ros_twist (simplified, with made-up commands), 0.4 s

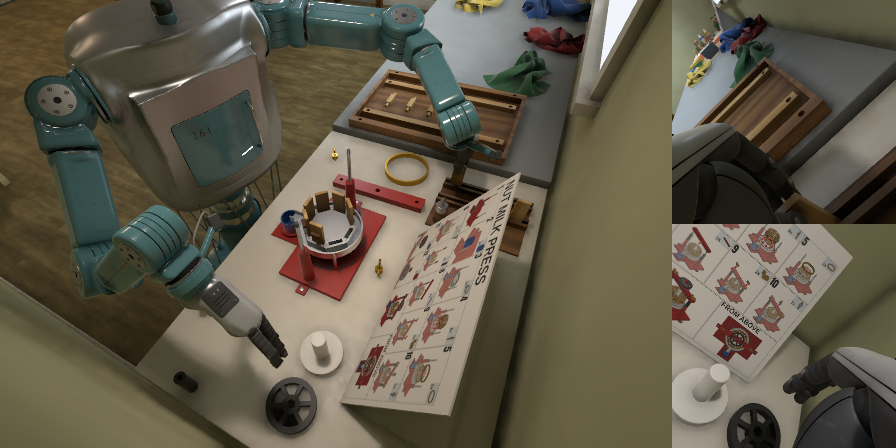R 587 -218 934, 0 0 -100, 98 17 0, 96, tips 15 -12 123, 21 105 125, 4 106 125. L 556 414 857, 0 0 -100, 33 -94 0, 3, tips 15 -38 124, 21 -56 125, 4 -56 126. Base. Camera 862 -243 1482, -49 39 -78, 68 73 -6

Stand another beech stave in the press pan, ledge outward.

right_twist: {linear: {x: 0.000, y: 0.000, z: 0.000}, angular: {x: 0.00, y: 0.00, z: 0.00}}
right_gripper: {position: 0.096}
right_thumb: {thumb_x: 0.000, thumb_y: 0.000, thumb_z: 0.000}
right_index: {index_x: 0.000, index_y: 0.000, index_z: 0.000}
right_middle: {middle_x: 0.000, middle_y: 0.000, middle_z: 0.000}
left_twist: {linear: {x: -0.001, y: -0.005, z: 0.020}, angular: {x: 0.00, y: 0.00, z: -0.03}}
left_gripper: {position: 0.000}
left_thumb: {thumb_x: 0.000, thumb_y: 0.000, thumb_z: 0.000}
left_index: {index_x: 0.001, index_y: 0.003, index_z: -0.001}
left_middle: {middle_x: 0.000, middle_y: 0.000, middle_z: 0.000}
cmd_vel: {linear: {x: 0.000, y: 0.000}, angular: {z: 0.000}}
